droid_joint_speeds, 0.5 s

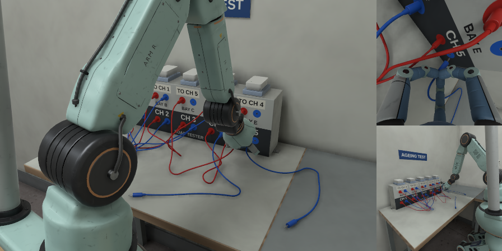R joints 4 24 130 -10 -29 65, 508 -14 64, 69 4 -72, 40 -85 34, 0, tips 0 -9 133, 6 3 131, -7 6 134. Torso joints 218. Base. Camera -275 -399 546, 71 56 -43, 61 -79 -3

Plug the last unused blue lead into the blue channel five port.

[-0.05, 0.08, -0.09, 0.17, 0.01, -0.05, 1.00, 0.000, 0.000, 0.000, 0.000, 0.000, 0.000, 0.000, 0.000, 0.000, 0.000, 0.000, 0.000, 0.000]
